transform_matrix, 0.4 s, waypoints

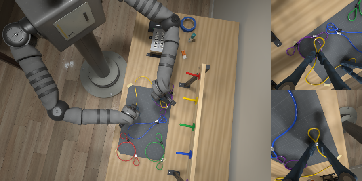R 562 -5 16, -13 28 -95, -90 -44 0, 11. L 617 150 72, 14 0 -99, -3 -100 0, 11. Camera 664 -66 1208, -15 11 -98, 61 79 0
right matrix: 0.415 -0.900 -0.135 0.562 -0.856 -0.436 0.279 -0.005 -0.310 0.000 -0.951 0.016; gripper: 0.011
left matrix: 0.990 -0.035 0.139 0.617 -0.035 -0.999 -0.004 0.150 0.139 -0.001 -0.990 0.072; gripper: 0.011

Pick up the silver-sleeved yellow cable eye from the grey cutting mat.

right matrix: 0.416 -0.899 -0.135 0.561 -0.855 -0.437 0.280 -0.005 -0.311 -0.001 -0.951 0.032; gripper: 0.000
left matrix: 0.990 -0.036 0.139 0.617 -0.035 -0.999 -0.004 0.150 0.139 0.000 -0.990 0.072; gripper: 0.000
